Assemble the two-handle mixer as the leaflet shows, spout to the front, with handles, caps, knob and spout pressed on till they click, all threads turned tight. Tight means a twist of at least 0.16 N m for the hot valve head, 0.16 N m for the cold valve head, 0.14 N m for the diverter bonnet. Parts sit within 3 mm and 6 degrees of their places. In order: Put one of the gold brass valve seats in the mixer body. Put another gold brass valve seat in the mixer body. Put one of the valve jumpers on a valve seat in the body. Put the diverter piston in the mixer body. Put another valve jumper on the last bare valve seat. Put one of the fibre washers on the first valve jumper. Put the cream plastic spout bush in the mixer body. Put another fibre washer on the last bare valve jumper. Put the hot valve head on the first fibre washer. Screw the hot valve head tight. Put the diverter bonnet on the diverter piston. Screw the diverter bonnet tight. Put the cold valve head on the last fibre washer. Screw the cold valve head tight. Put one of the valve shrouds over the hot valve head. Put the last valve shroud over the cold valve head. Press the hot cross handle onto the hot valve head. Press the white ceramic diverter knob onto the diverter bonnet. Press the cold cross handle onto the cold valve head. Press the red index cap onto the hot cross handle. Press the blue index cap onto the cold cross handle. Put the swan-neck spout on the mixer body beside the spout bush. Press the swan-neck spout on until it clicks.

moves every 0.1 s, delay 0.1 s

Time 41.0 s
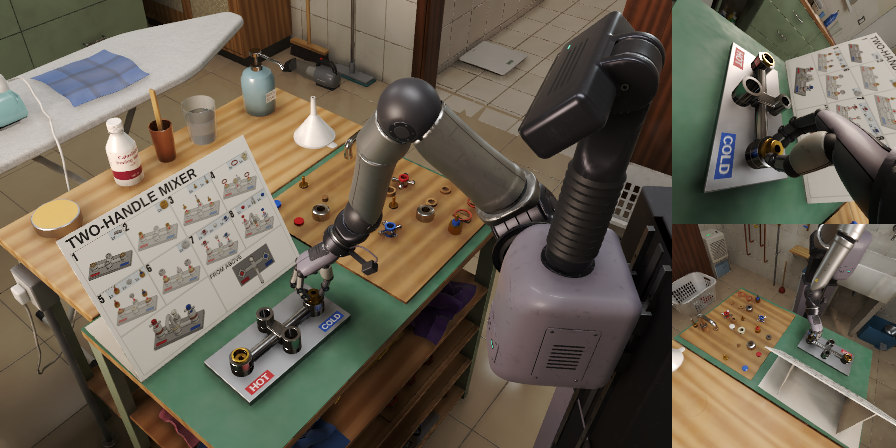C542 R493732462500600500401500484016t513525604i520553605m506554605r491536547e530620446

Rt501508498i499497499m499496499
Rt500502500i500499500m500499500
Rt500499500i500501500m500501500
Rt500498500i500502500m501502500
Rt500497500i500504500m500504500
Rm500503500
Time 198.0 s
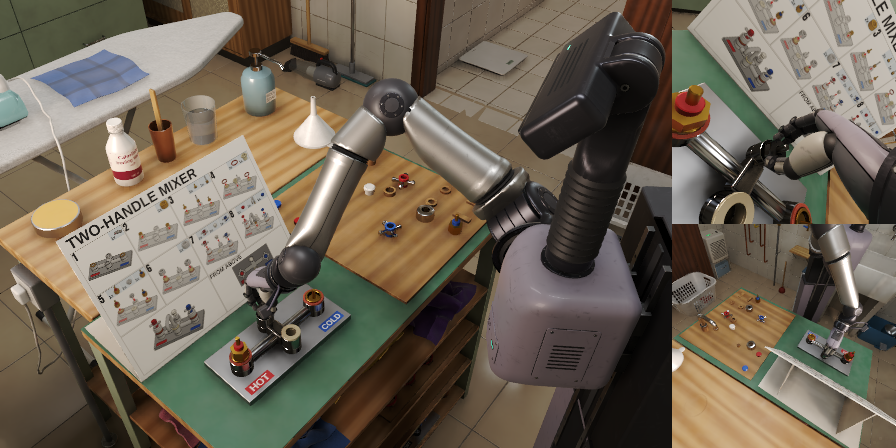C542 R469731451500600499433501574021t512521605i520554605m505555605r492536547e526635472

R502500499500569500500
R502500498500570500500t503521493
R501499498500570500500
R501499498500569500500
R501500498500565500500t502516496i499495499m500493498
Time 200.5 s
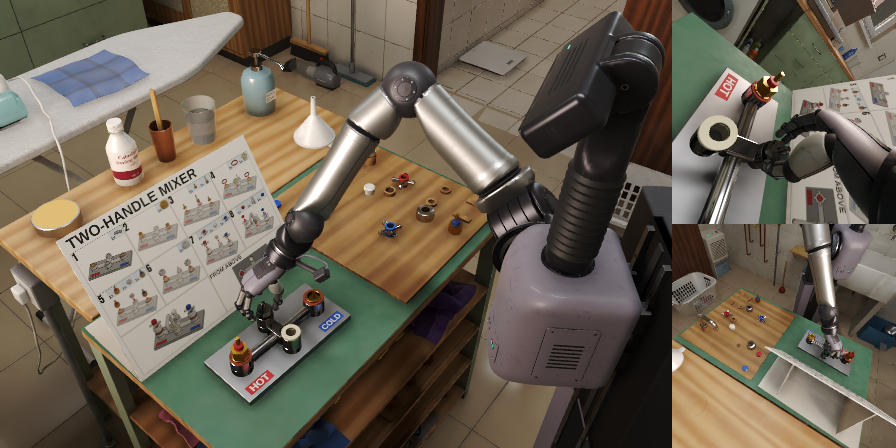C542 R469732450500600500414500450034t513515604i520562605m505563606r492534555e534632481

R502499501500424499500t500501500e475521485
R502499501500424499500t500505500i500496500m500495499
R502499501500424499500t500511500m500494499
R503499500500427499500t500505500i500495500
R502499500500447499500t499499500i500495500m500495500
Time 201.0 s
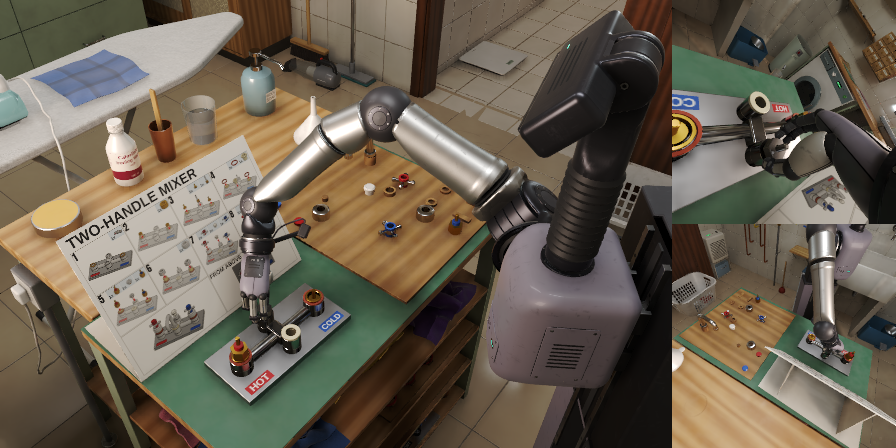C542 R469731451499600500500500400027t513519605i520559605m505558605r492534555e525640475

R502499499500470499500i500496500m500496500
Rt500500499m500501500
Rt501509498m500499499r500500499
Rt501517496i499495498m500495498r500500497
Rt501519495i499493497m500493497
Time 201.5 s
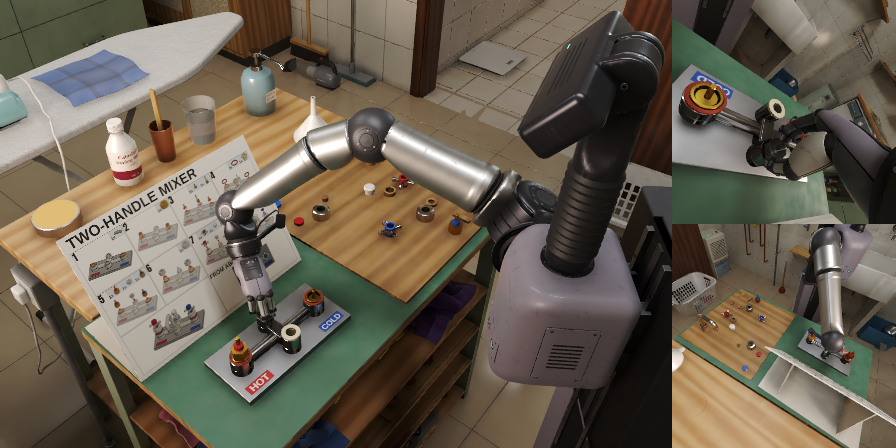C542 R469731450500600500536500407024t513520604i520556605m505557605r492534555e519647471

Rt502518495i499491497m500491497
Rt502518495r500500498
R501499498500504500500r500500498
R501499498500523500500r500500498e508487506
R501499498500545500500t502518494r500500498
R501499498500563500500
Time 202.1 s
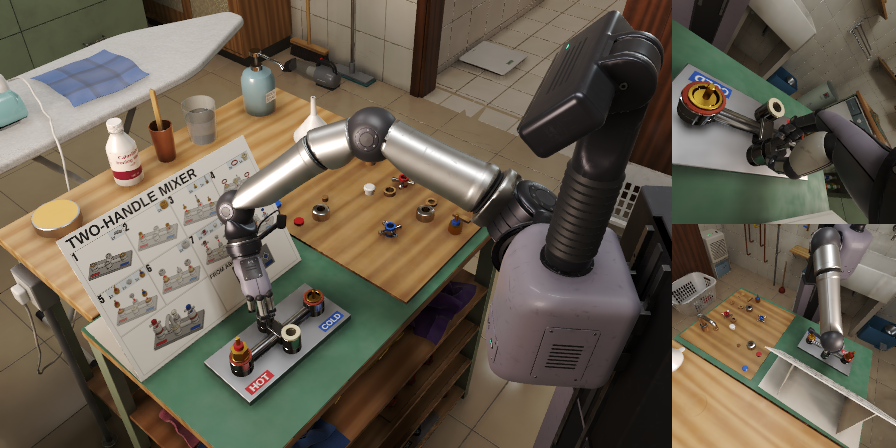C542 R469732451500600500530500405020t512523604i520555605m505555605r492534551e520646471

R501499498500572500500r500501498
R501499499500576500500
R501499499500577500500
R501499499500577500500t503519494m500494498r500501498
R501499499500577500500e518494518
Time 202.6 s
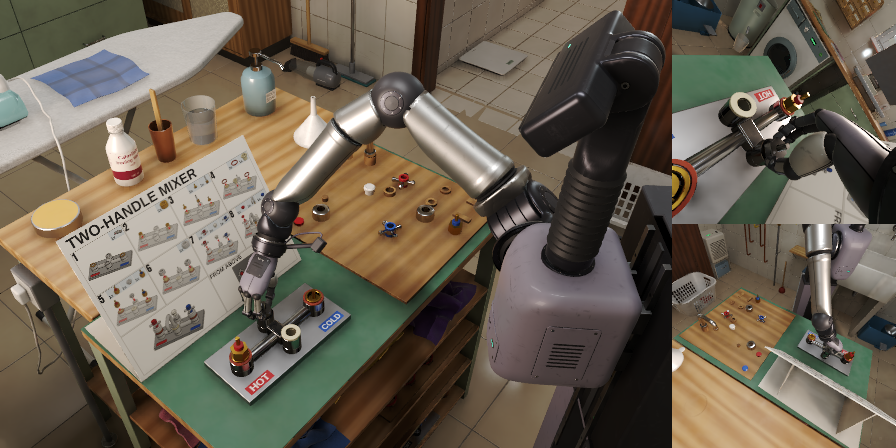C542 R469732451500600500442500419020t512522604i520554605m505554604r492535548e530634478

R501499499500577500500
R501499499500577499500t505521494i498494498
R501499499500577499500
R501499499500577500500
R501499499501577501500
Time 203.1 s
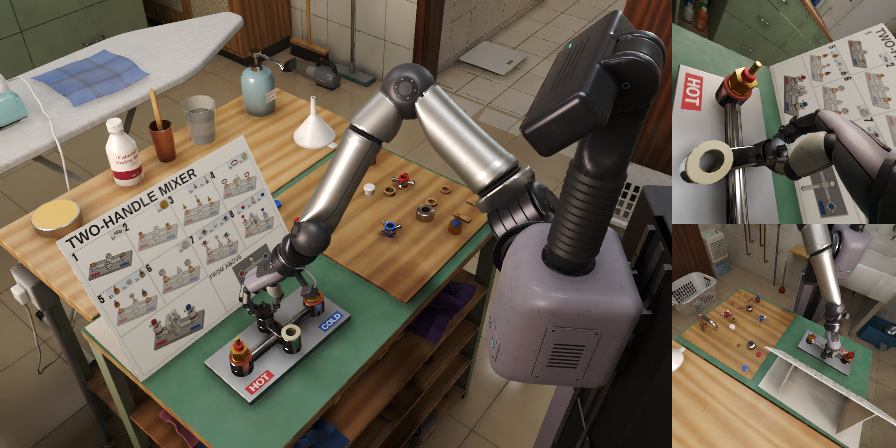C542 R469732451501600500400501499020t511522604i520554605m505554605r492536547e533634481

R500499499501577501500
R500499499501577501500
R500499499501577500500
R500499499501577500500
R500499499501577500500
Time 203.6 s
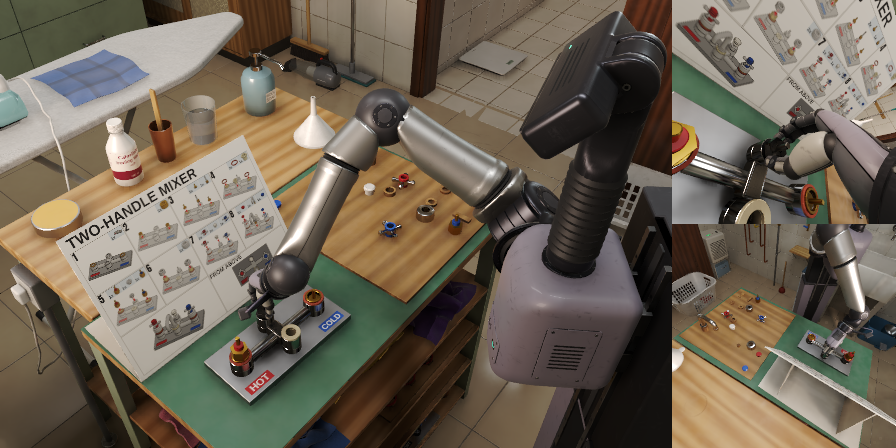C542 R469732451500600499458501591020t512522604i519555605m505555605r492536547e522638467

R500499499500577500500
R500499499500573500500t504515496i499494499m500495498
R501499499500552500500t501505499i500498499m500498499
R501499499500528500500t500499500i500501500m500501500
R501499499500510500500t500497500i500502500m500502500
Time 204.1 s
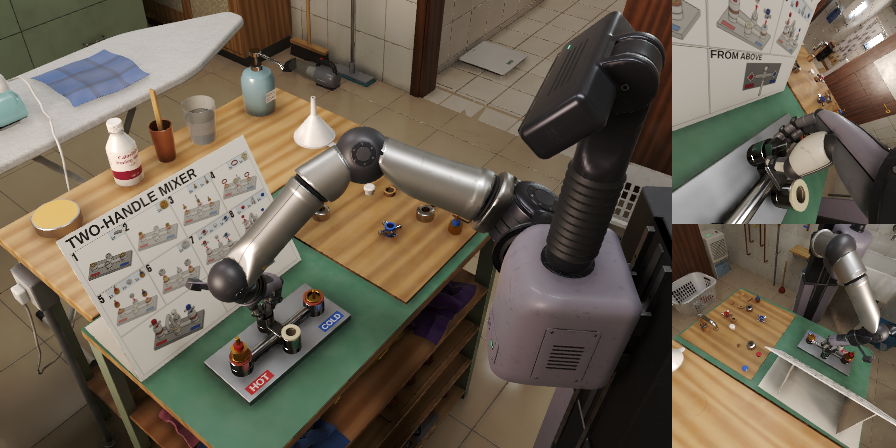C542 R469732451500600500552500585021t511522604i519555605m504555605r492536547e515649459

R500499499500497500500t501497500i500503500m500503500
R500499499500476500500t501496500i500504500m500504500
R500499499500453500500t501496500i500504500m500505500r500499504
R501499500500436500500i500504500r500498505
R501499499500428500500m501502500r500498507
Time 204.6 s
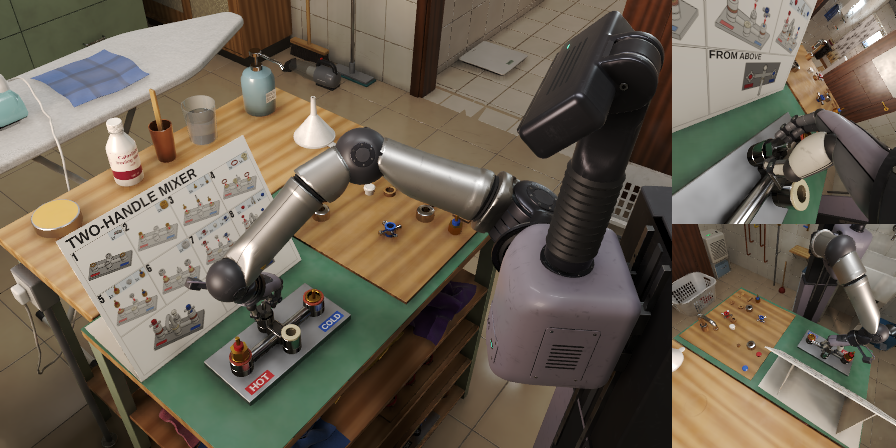C542 R469732451500600500542500591030t512517604i520560605m505560605r492536547e515648460

R501499498500425500500t501500500m501501500
R501499497500424500500r500500503
R502499497500424500500r500500502
R502499497500424500500
R502499497500424500500
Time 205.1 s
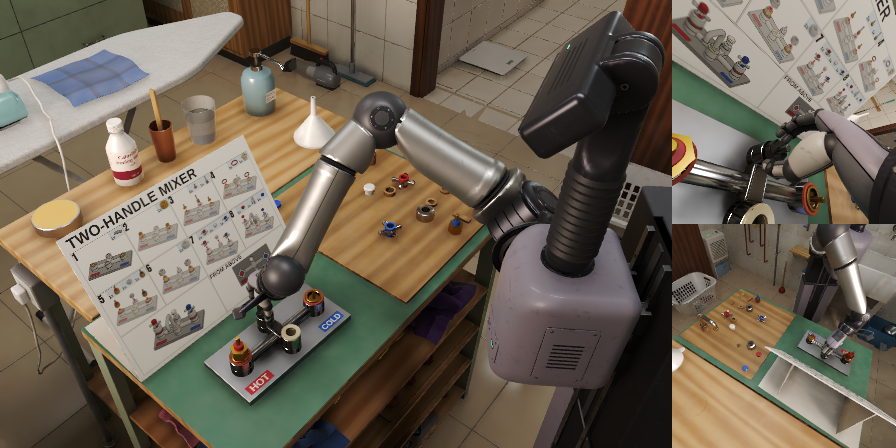C542 R469732451500600500445500584034t513516604i520562605m505562605r492534555e523637469

R502499497500424500500
R502499498500423500500
R502499498500423501500
R502499499500424501500
R501499500500424501500
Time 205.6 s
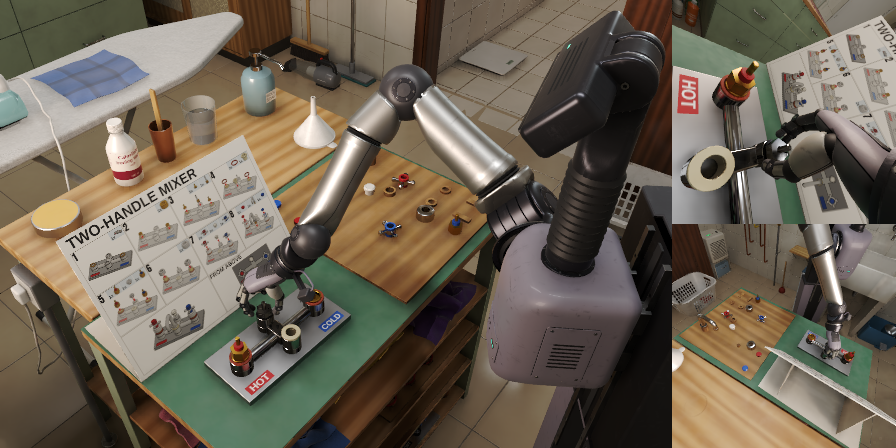C542 R469732450501600500400501505033t513516604i520562605m506562605r492534555e534633482

R501498500500424501500
R502499501500424500500e478513482
R502499501500424499500
R502499501500423499500t499500500i500497500m500496500
R502499500500423499500i500493500m500493500
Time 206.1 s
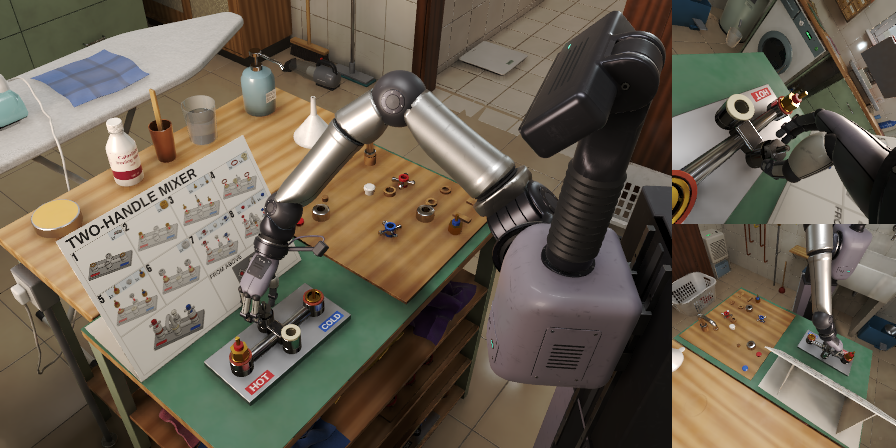C542 R469732450499600500446500416034t513516604i520562605m506562605r492534555e529635477

R502499501500428499500t500506499i500499500m500498499
R502499500500448499500t500503500i500499500m500498500
R502499500500470499500t500510500i500496500m500496500
Rt500503501i500496501m500497501
Rt500501500i500496500m500496500
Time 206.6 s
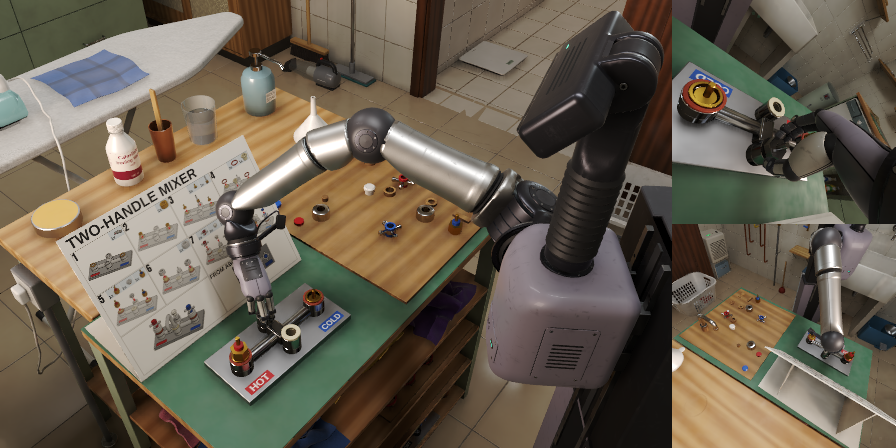C542 R469732450499600500537500407025t513520604i520558605m506557605r492534555e519647470

Rt500504499i500499500m500498500
Rt501512497i499496499m500495498r500501498
Rt502520494i499493498m499492497r500500497
Rt502521493i499492497m499491496
R502499499500504500500t502521494i499490497m500490496r500500498
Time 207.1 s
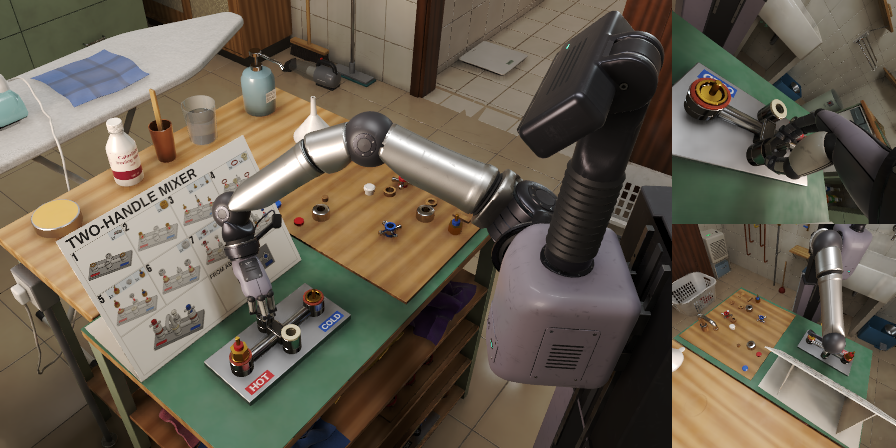C542 R469732451500600500541500409020t512522604i520556605m505555605r492534553e519648469

R501499498501523500500r500500498e508486506
R501499498501546500500t503520494r500500498
R501499499500563500500r500500498
R501499499499572500500
R501499499499575500500r500500498e529467517
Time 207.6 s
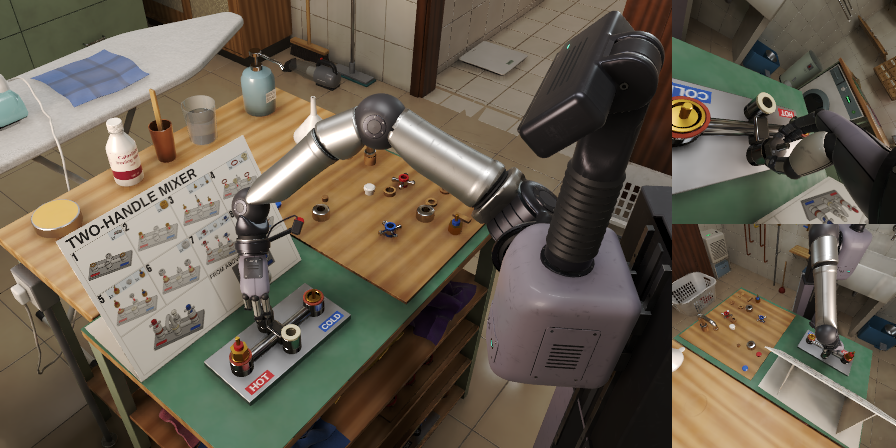C542 R469732451500600501505501400020t512522604i520555605m506554605r492534551e523642473

R501499498500577500500
R501499498500577499500
R501499499500577499500t504521493i499493498m499492497r500501498
R502499499500577499500
R502499499500577499500
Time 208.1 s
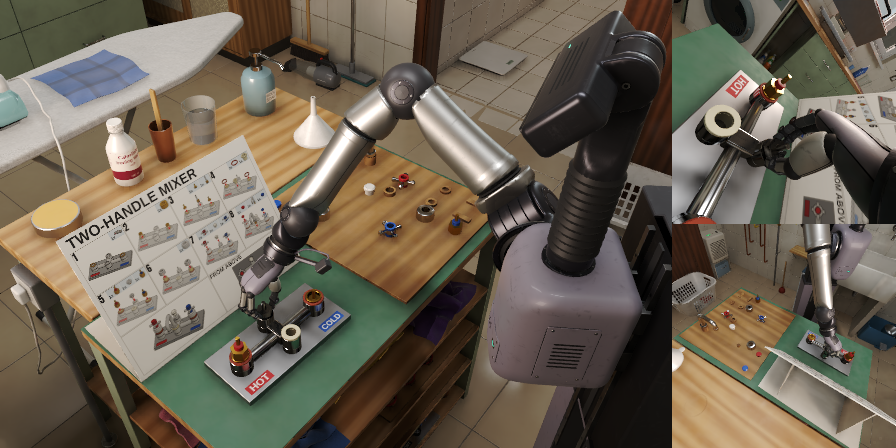C542 R469732451500600500411500454020t511521605i520554605m505553605r492534548e533632480

R501499499500577500500
R501499499500576500500t505521493r500501500e479511482
R501499498501576501500
R500499498501577501500
R500499498501577501500
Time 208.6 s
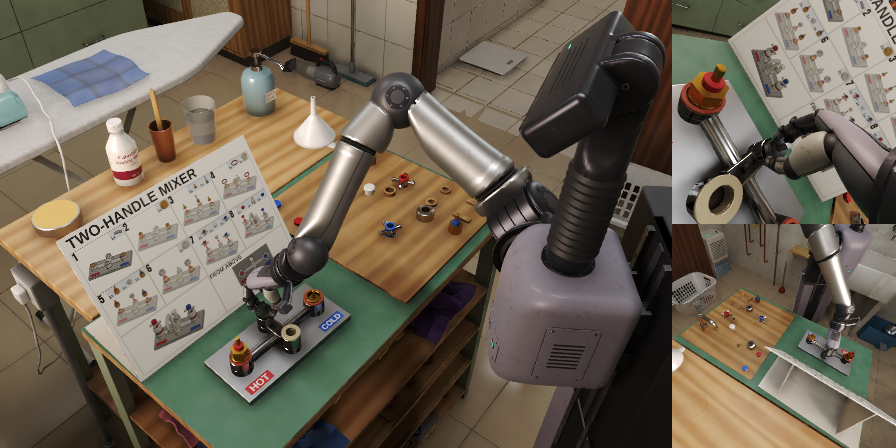C542 R469732451501600499416501554019t512522604i520554605m505554605r492536547e530636479

R500499498501577500500
R500499498501577500500
R500499498501577500500
R500499498500577500500
R500499498500572500500t504516496i499494498m500494498
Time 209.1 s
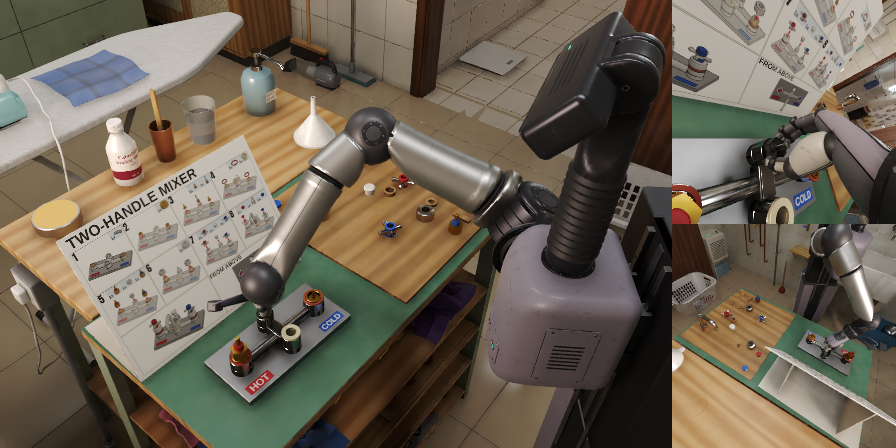C542 R470732451500600500505500600020t512522604i520554605m505554605r492536547e519643464

R500499498500551500500t501505499i500498499m500498499
R500499499500527500500t500499500i500501500m500501500
R499499499500509500500t500498500i500502500m500502500
R500499499500497500500t501497500i500503500m500503500
R500499499500476500500t501496500i500504500m500504500
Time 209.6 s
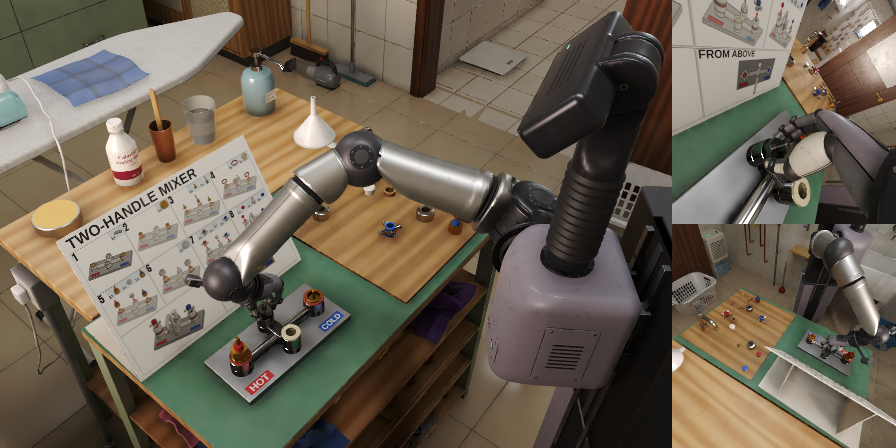C542 R470732451500600500555500584024t511519605i520556605m505556605r492536547e514651460

R500499499500454500500t501495500i500506500m500507500r500499504
R500499499500436500500t500497500m500505500r500498505
R501499499500428500500t500499500r500498506
R501499498500425500500r500499505
R501499498500424500500
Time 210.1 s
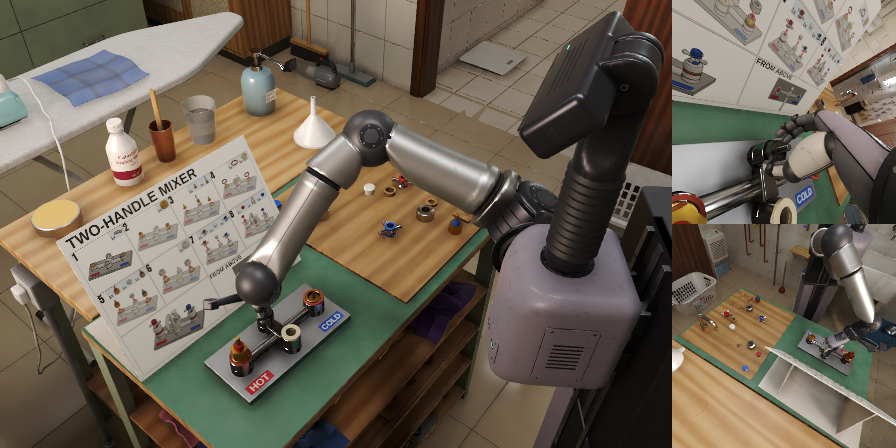C542 R469732451500600500489500599035t512515605i520562605m505562605r492534553e518644464

R502499497500424500500
R502499497500423500500
R502499497500423500500
R502499497500424500500
R502499498500424500500
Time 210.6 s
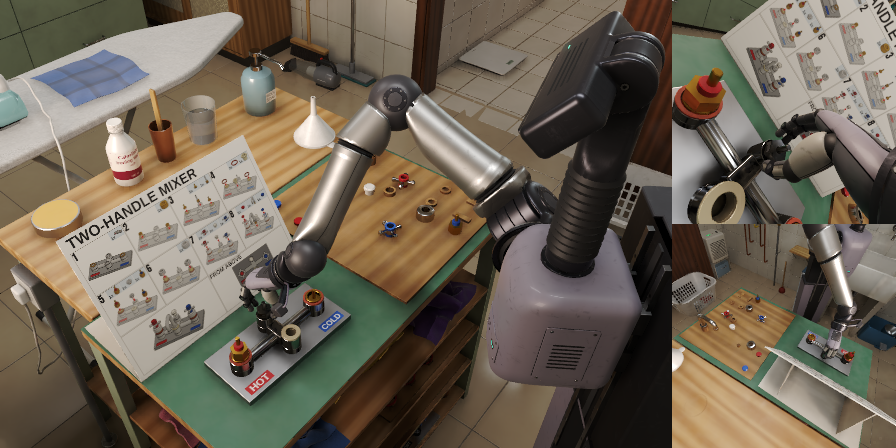C542 R469732451501600500408500540034t512515605i520563605m505562605r492534555e529636478

R502499498500424500500
R501499500500424501500
R501498500499424501500
R501498501499424500500e481503477
R502498501500423500500
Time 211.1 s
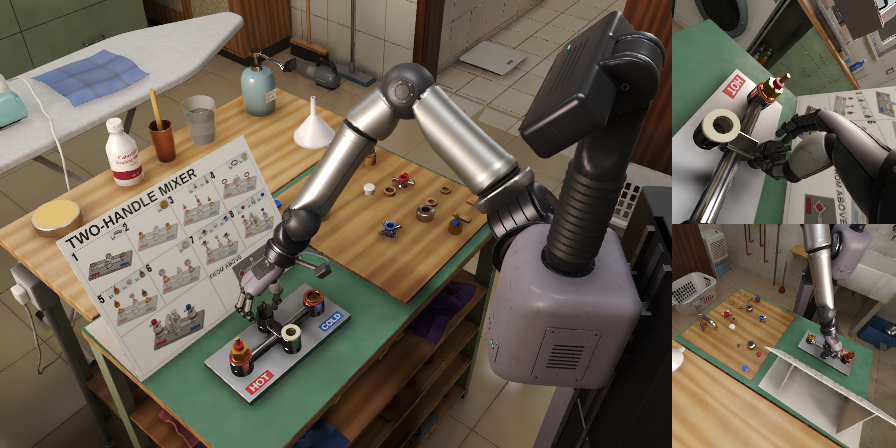C542 R469732450499600500419500441034t512515605i520563605m505562605r492534555e533632480

R503499500500423499500
R503499500500423499500t500505500i500496500m500496500e470532480
R503499500500424499500t500511500i500490500m500495500
R503499500500428499500t500505500i500493500m500495500
R502499500500448499500t501500500i500495500m500495500
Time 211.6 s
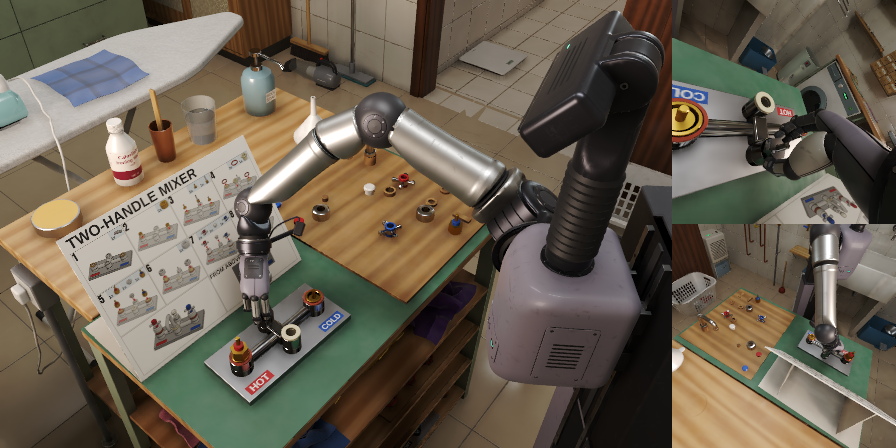C542 R469732450499600500501500400028t512519605i520559605m505560605r492534555e523641472

R501499499500470499500i499501500m500495500
Rt499506498i499498499m500499499
Rt500514496i499494498m500497498r500501498
Rt500517496i499492498m500496498r500500497
Rm500495498
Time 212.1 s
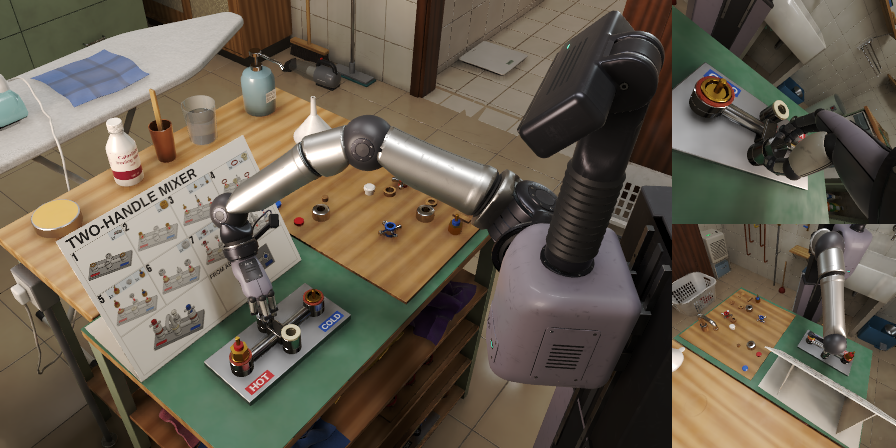C542 R469732451500600500546500411022t513521604i520556605m505556605r492534554e518648468

Rr500500498
Rr500500498
R502499498500504500500t501516496i499492498m500494498r500500498
R502499498500523500500t502518495i499491498m500493498r500500498
R501499498500546500500t502520493i499490497m500493497r500500498e517475517
R501499498500564500500r500500498
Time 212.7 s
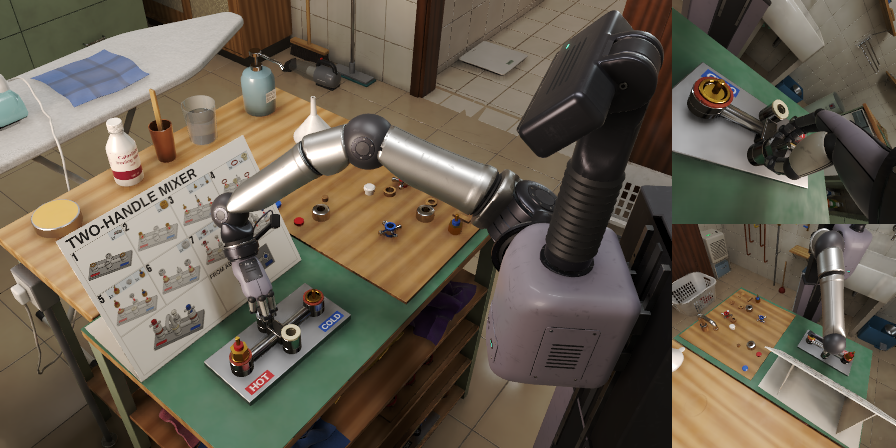C542 R469732451500600500540500409021t512521604i520555605m505555605r492534550e518647468

R501499498500572500500r500501498
R501499498500576500500t503521494
R501498498500577500500
R501498499499578500500
R501499499499578499500t504522493i498492498m499495498r500501499
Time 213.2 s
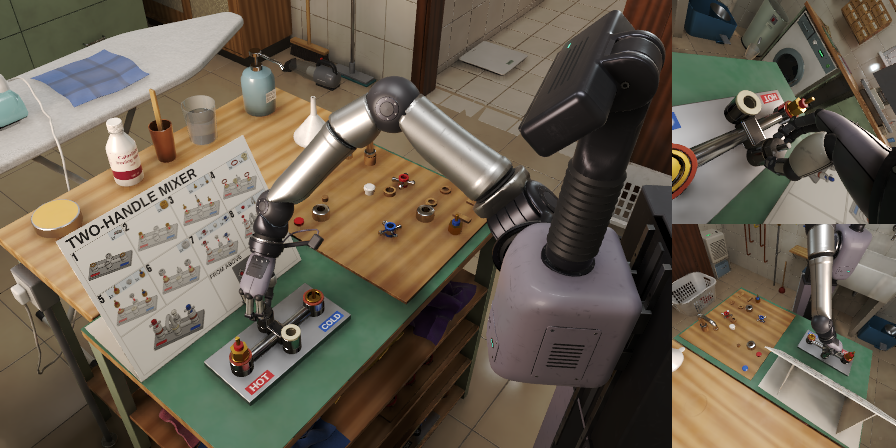C542 R469732451499600500461500408021t511521604i521554605m505554604r492535548e529635476

R501499499499577499500e518508529
R501499499500577499500
R501499499500577499500t506522494m500496499
R501499499501577500500
R501499500501577500500
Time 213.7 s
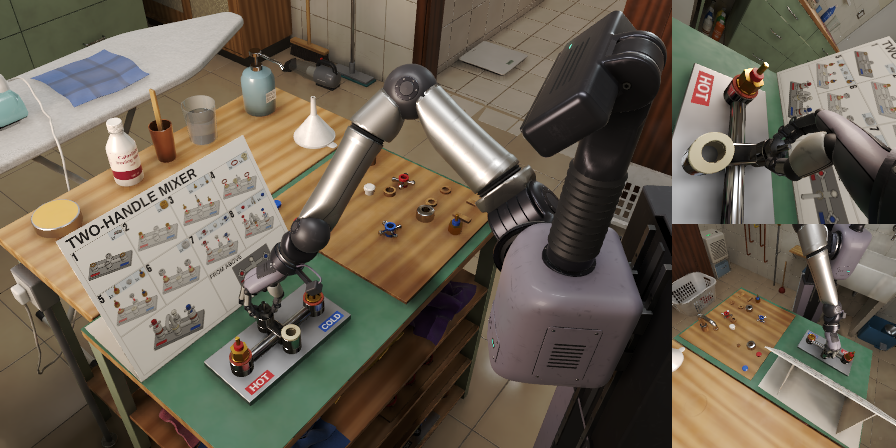C542 R469732451501600499400501499021t510521604i520554605m504554604r492536547e534636484

R500499499501577500500
R500499499501578500500e469513461
R500499499501578500500
R500499499501578500500
R500499499501577500500
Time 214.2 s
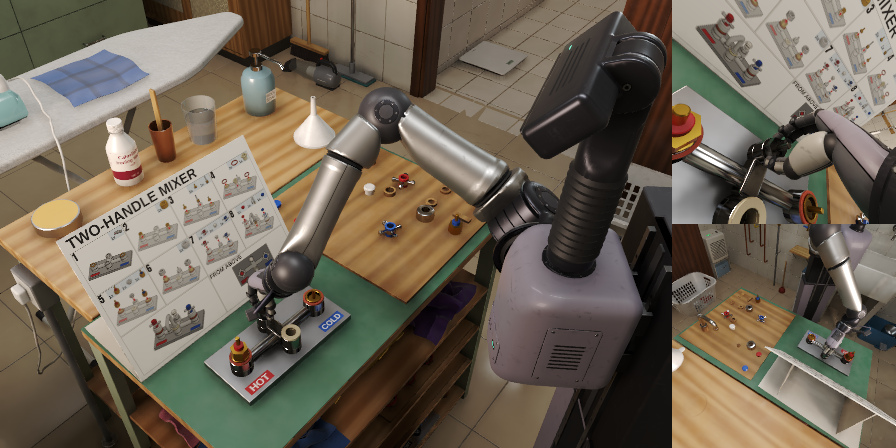C542 R469732451500600499449501586021t512521605i520555605m504554605r492536547e523640472

R500499499501577500500
R501499499501573500500t504517496i499493498m500496499
R501499499501552500500t501506499i499498499m500498499
R501499499500528500500t500499500i500501500m500501500
R501499499500510500500t500498500i500502500m500502500
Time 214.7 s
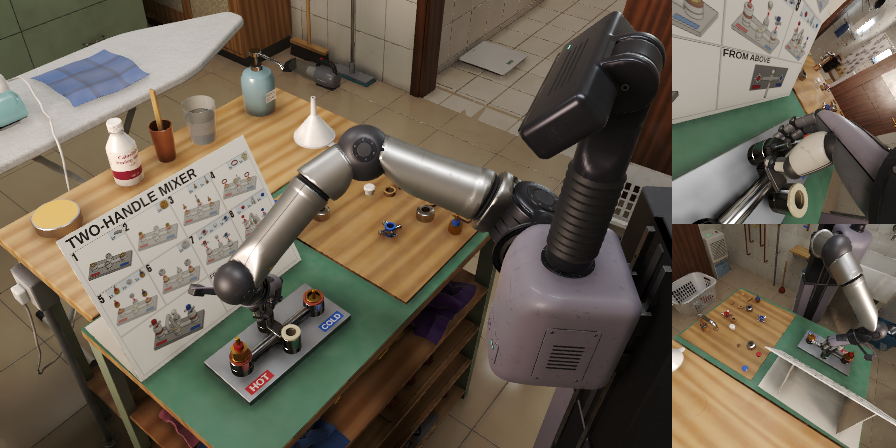C542 R469732451500600500543500590021t512521605i520555605m504555605r492536547e515650462

R501499499500497500500t501497500i500503500m500503500
R501499499500476500500t501496500i500504500m500504500
R500499500500453500500t501496500i500506500m500506500r500499504
R500499500500436500500m501505500
R501499499500428500500t500499500r500500505
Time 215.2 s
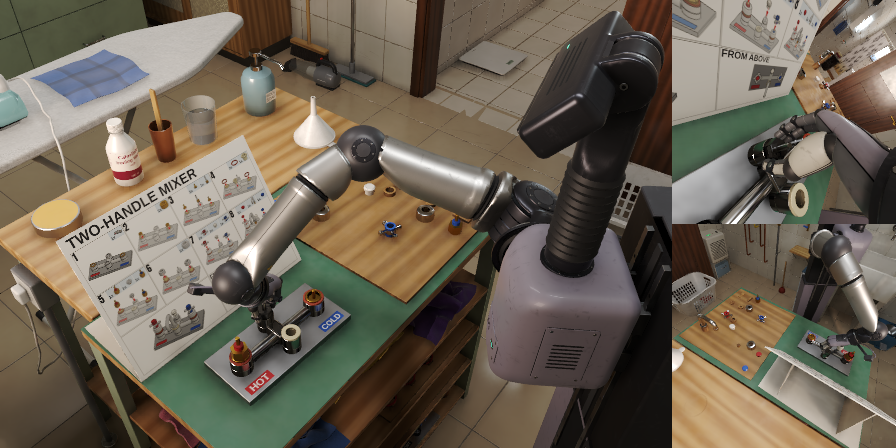C542 R469732451500600500532501595031t512516605i520560605m504560605r492536548e516649463

R501499498500425500500r500499505
R502499498500424500500t500501500
R502499497500424500500r500499503
R502499497500424500500
R502499497500424500500
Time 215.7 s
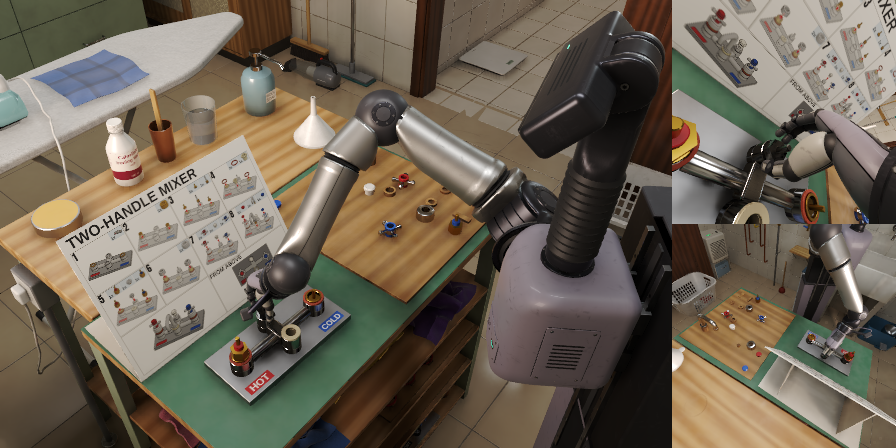C542 R469732451500600500445501583035t512515605i520563605m505563605r492534554e525639474

R502499498500423500500
R502499498500423501500
R502499498500424501500
R500499499500424502500
R500498500499424501500
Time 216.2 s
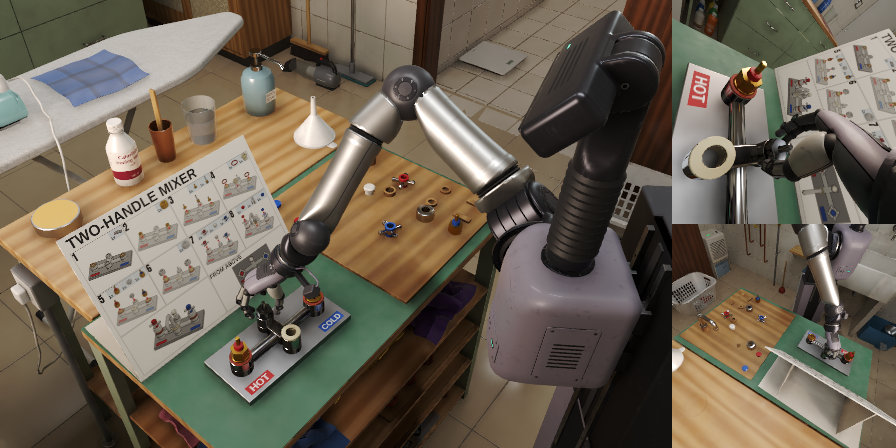C542 R469733450501600500401501483034t512516605i520563605m505563605r492534555e535635484

R500497501499424500500
R502497501500424499500
R503499501500424499500e471526478
R503499501501424499500t500501499i500495500m500497500
R503500500501423499500m500490501
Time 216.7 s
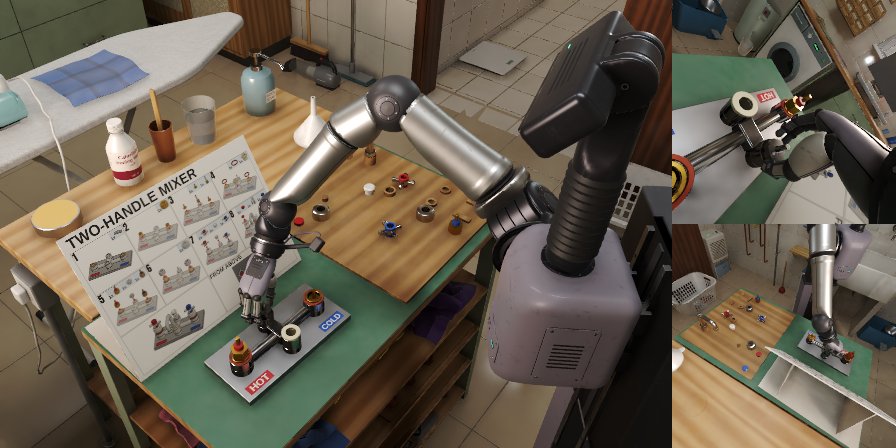C542 R469732450499600500465500406035t513516605i520563605m505563605r492534555e527636474

R502499499500427499500t500501500i500495500
R502499499500447499500t500499500i500494500m500495500
R502499500i500494500
R502499500500488499500t500503500i499499500m500496499
R502499500t501510499i499497499m500493498r500500499
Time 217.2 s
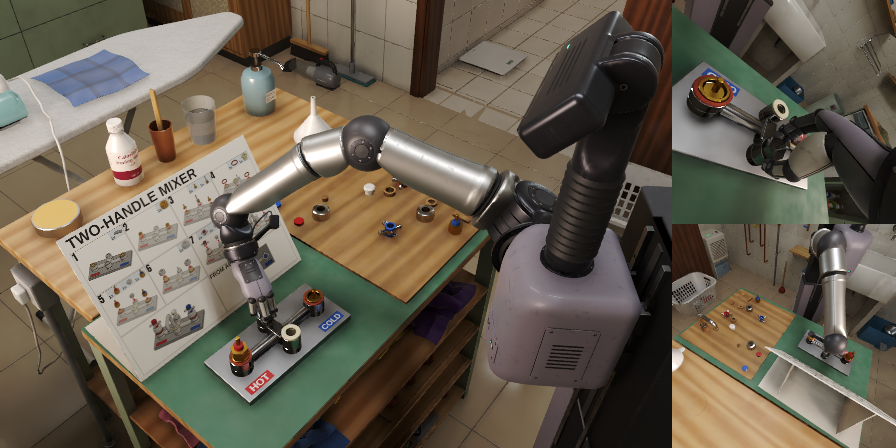C542 R469732450500600500547500412027t513516604i521556606m505556606r492534555e517648466

Rt501517496i499494497m500490496r500500497
Rt501519495i499492497m499488495
hold
Rt502519495i499491498m499485495r500500498
R501499500500504500500t503522493i498490497m500484493r500500498
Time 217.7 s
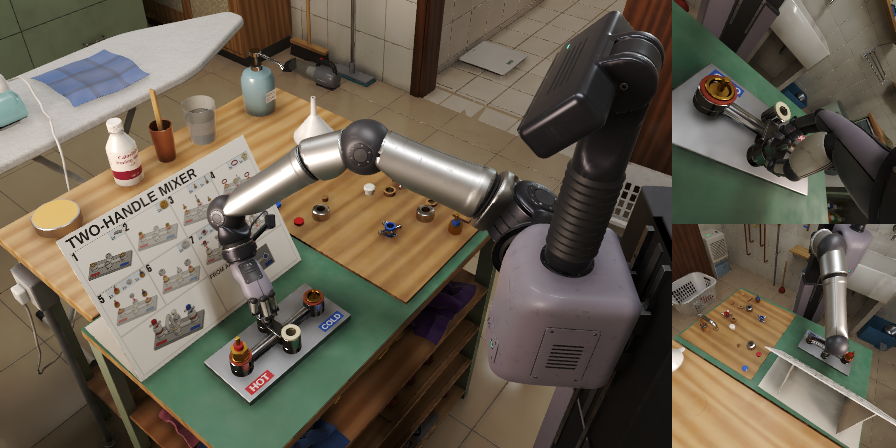C542 R469732450500600500551500414022t512520604i520554605m504556606r492534552e517649466

R501499500501523500500t504526491i498488496m500482492r500500498
R501499500501546500500i498488496r500500498e517474517
R501499500501564500500t505526491r500500498
R500499500500573500500r500500498
R500499500500577500500e530463520
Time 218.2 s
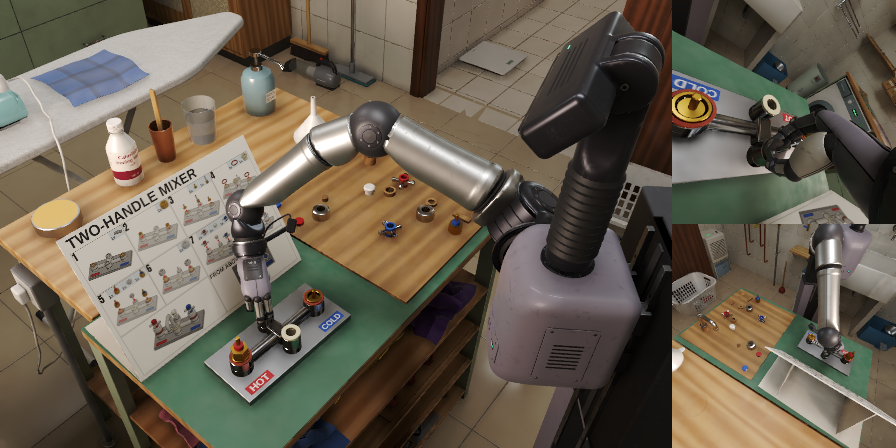C542 R469732450500600500507500400021t510520604i520553605m504555606r492534549e521643470

R500499500500578500500t507527490r500501498
R501500500500578500500t506524492i498491497m500485493
R501500499500578499500t505520495i498493498m501488495
R503500499500577499500t504523493i498492497m501487494r500501499
R503500500500577498500t504527491i499491497m500486493
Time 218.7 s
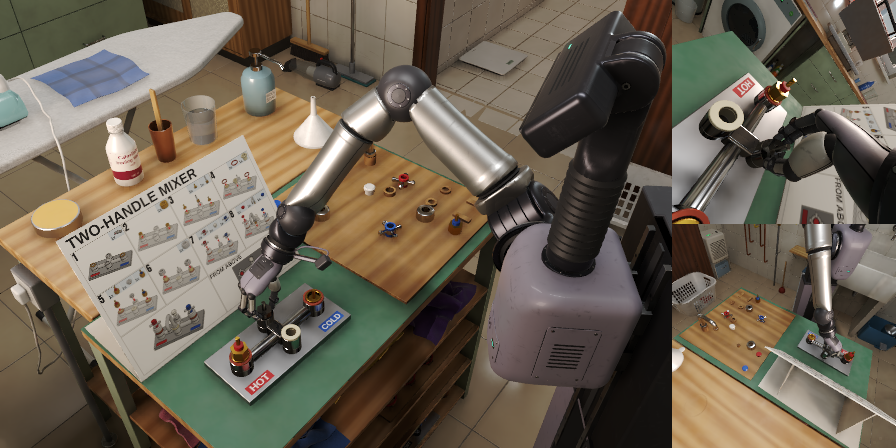C542 R468732450499600500417499445022t512518605i519552605m505554606r492535547e532633479

R503500501500577499500t505530489i499491497m498484492
R503500500500575499500m498483492e485518496
R503500500500567500500t507529490
R502500499500558500500
R502500499500551500500
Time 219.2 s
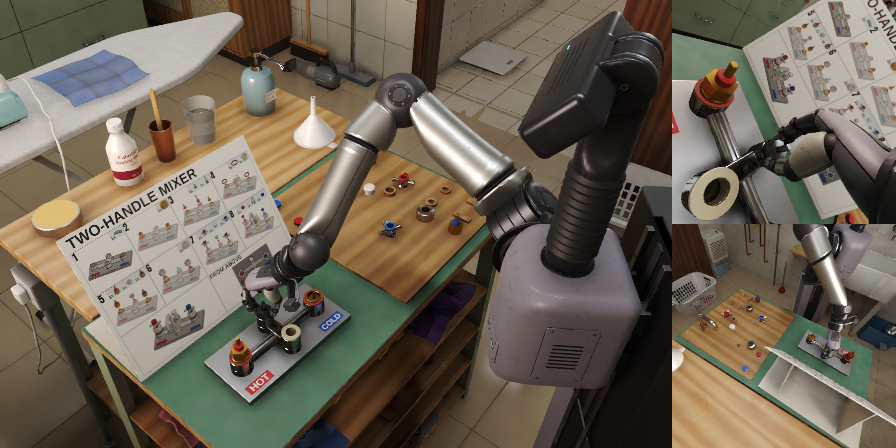C542 R469732451500600500405500532021t511520604i519553605m505555606r492536547e532639484

R502500498500547500500
R502500498500546500500
R501500498500545500500
R502500498500545499500
R502500498500543499500t510527490m499481491
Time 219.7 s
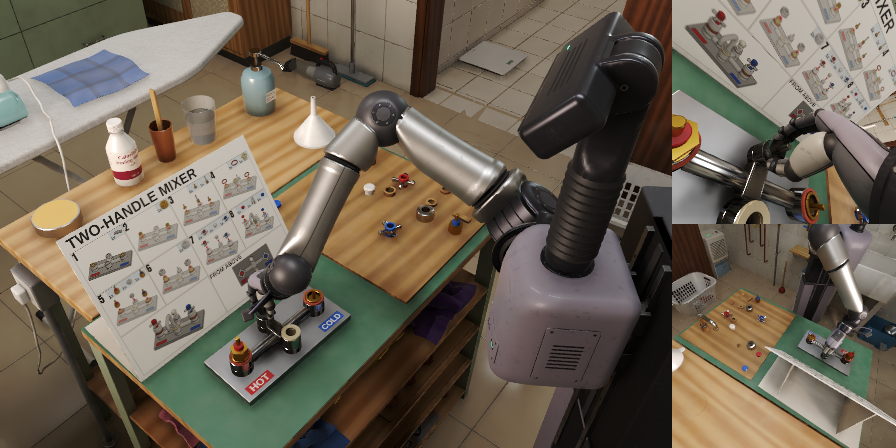C542 R469732451499600500450500587022t508520604i520552605m506556607r492536547e524641473

R503500499500536499500
R504500499500528499500t508525490m498479490
R504500499499521500500
R504500499499517500500
R502498499500495500500
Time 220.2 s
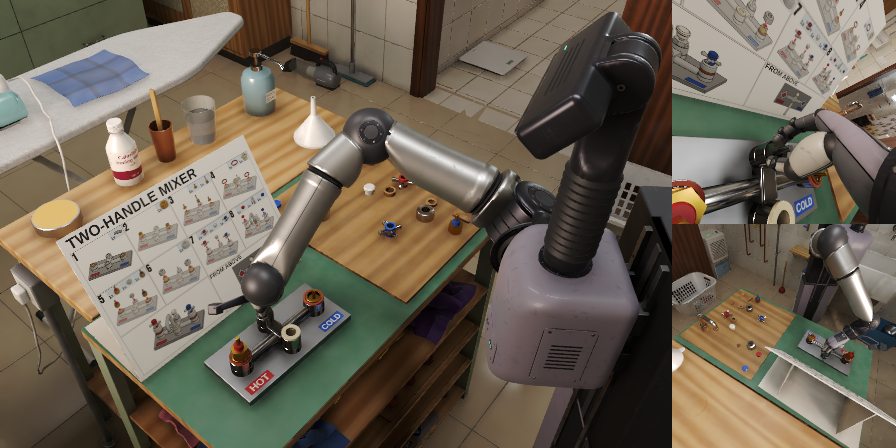C542 R468732451499600500490499600019t510523604i520551605m509557607r492536547e519644467

Rt510524491m496479490
hold
Rt510524491m496477489
hold
R501499499500501500500m496479490
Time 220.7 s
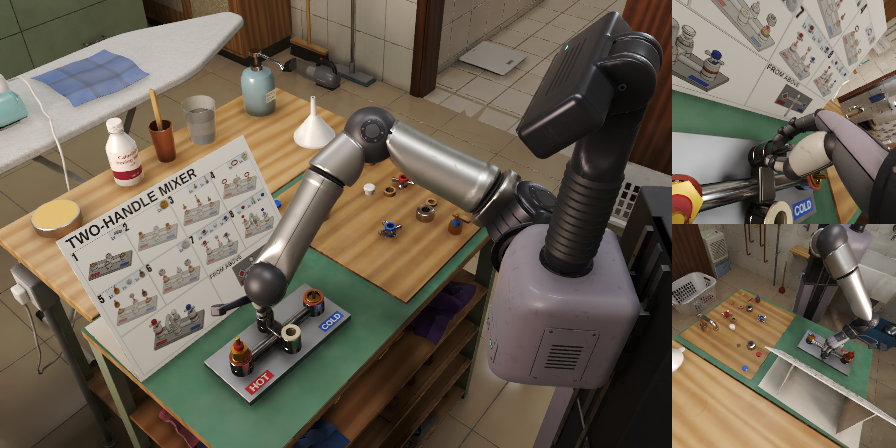C542 R469732451500600501484499599019t513522604i520551605m510557607r492536547e519644467

Rm494477488
hold
R502499499
Rm500479490
Rt505518494i499494498m501486494
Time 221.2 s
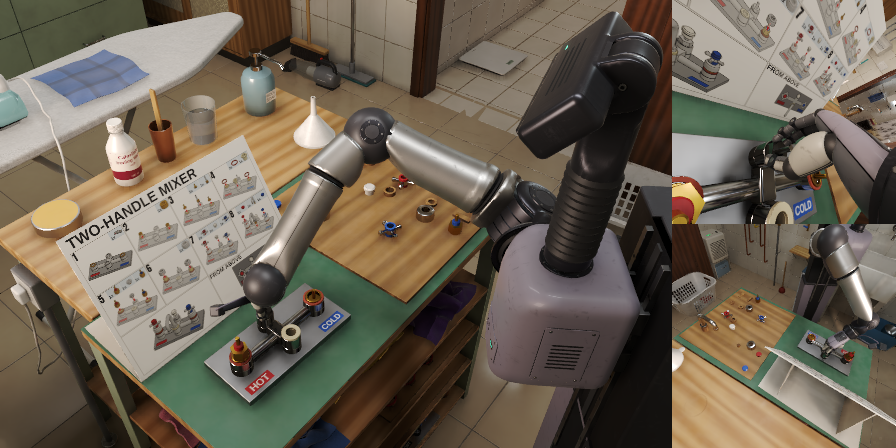C542 R468732451500600501485499599018t514522604i520551605m503556606r492536547e519644467

R502498499499499500500t502505499i500498500m501496499
Rt500499500i500501500m501501500
Rt500497500i499502500m501503500
Rt500496500i499503500m501504500
Rt500496500i499505500m500505500
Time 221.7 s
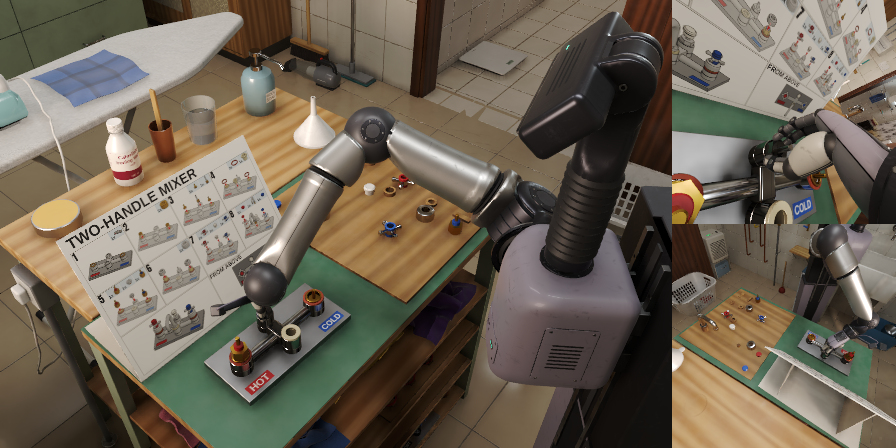C542 R469732451500600501484499599023t514520604i520554605m502558607r492536547e519644467

R501499500500499501500t499495500i500509500m501506499r500499504
Ri500509500m502504499
Ri500506500m502502499r500499504
R500499499i500501500r500499505
Rr500499505
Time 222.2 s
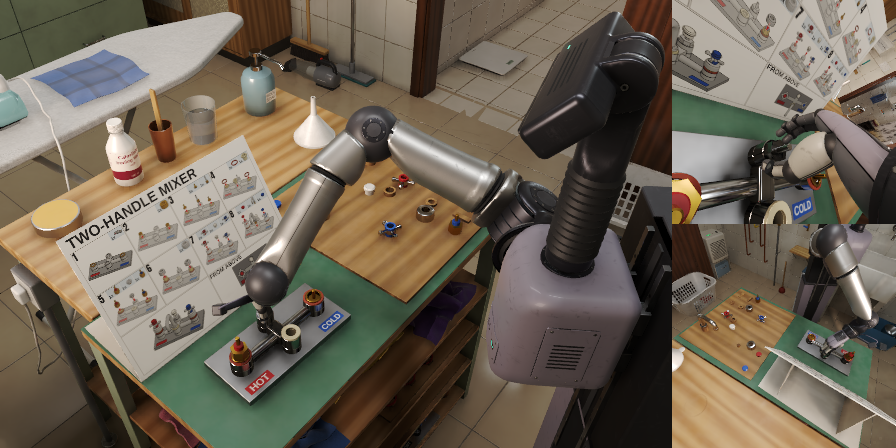C542 R469732451499600501484499599036t513516604i520564605m504564606r492535550e519644467

hold
hold
R501484499
R501471499
R501472499e509473490
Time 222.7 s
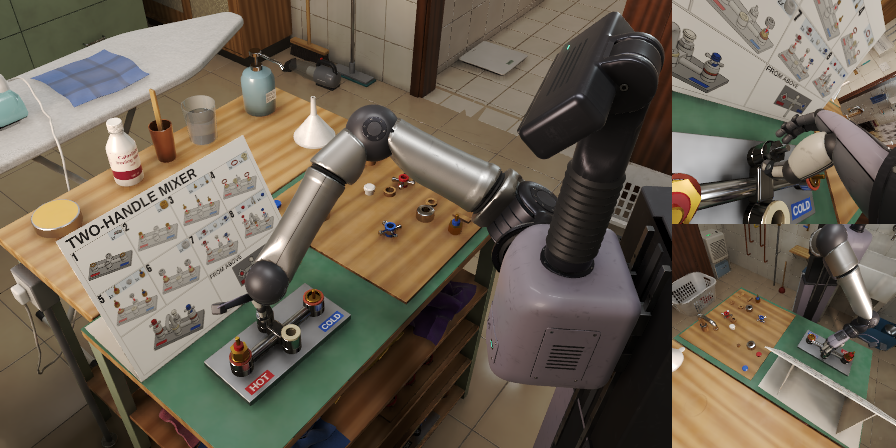C542 R469730451499600501484499599036t513515604i520563605m505564605r492534555e519644467

R501482499500500499500e507468473
Re506466458
Re506469450
Re507474446
Re508479443
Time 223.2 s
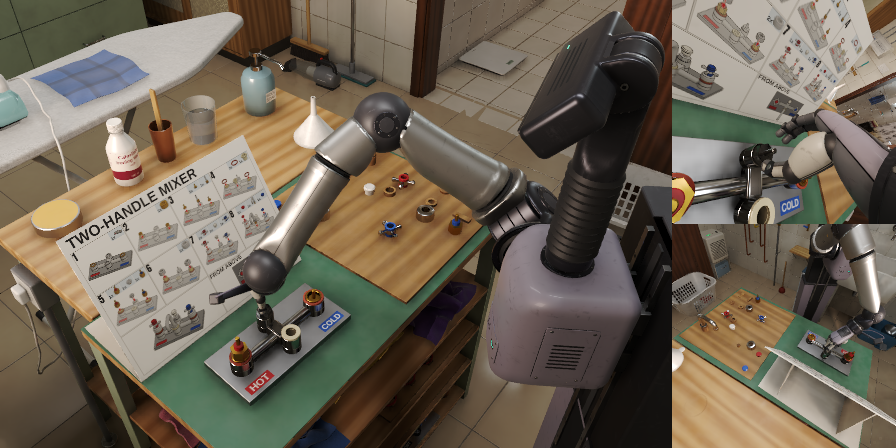C542 R469725450500600500483500599036t513515604i520563605m505564605r492534555e522632457

Re509485442
R500497500e509491443
Re510496445
R501492506500498501500t500499501i500502500m501501500e511494462
R504482520500494501500e514484494
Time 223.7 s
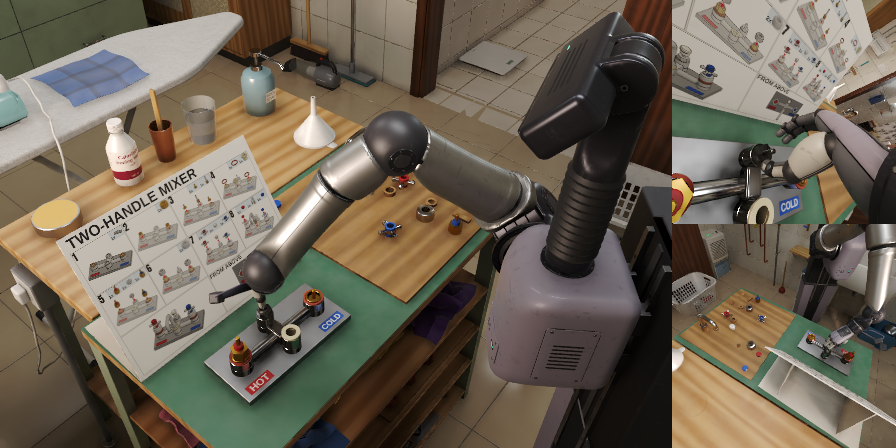C542 R469724451500600500483500599036t513515604i520563605m505564605r492534555e525626435

R509476537500490501500i500501500e517476519
R515478554500488500500e519475532
R520485564500487500500e518478533
R524491567500487500500e517482531
R528494567500486500500e516485527
